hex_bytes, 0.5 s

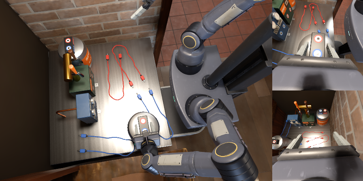R -25 637 582, -66 74 -15, -22 0 98, 110. L 33 927 109, -12 67 73, 99 0 16, 64. Base. Camera 1142, -1 95 30, 100 1 0

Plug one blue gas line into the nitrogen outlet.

80080080080080080000087978354588280178BA30800800800
